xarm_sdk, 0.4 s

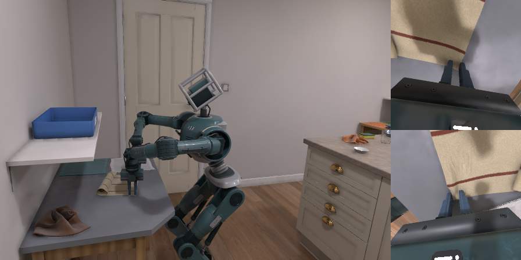R 391 -117 774, 1 1 -100, 98 -19 1, 16. L 441 110 774, 1 0 -100, -98 20 -1, 16. Base. Camera 565 1397 1426, -32 -92 -24, -95 32 4
right.set_servo_cartesian([391.1, -117.1, 773.6, 179.6, -0.8, 78.9])
right.set_gripper_position(126)
left.set_servo_cartesian([440.6, 109.8, 773.6, -179.7, 0.3, -101.3])
left.set_gripper_position(126)
base.move(0.0, 0.0, 0.0)

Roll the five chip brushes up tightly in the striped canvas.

right.set_servo_cartesian([397.6, -118.2, 771.7, 179.7, -0.8, 78.9])
right.set_gripper_position(56)
left.set_servo_cartesian([447.5, 108.9, 771.7, -179.9, 0.2, -101.4])
left.set_gripper_position(61)
base.move(0.0, 0.1, 0.0)
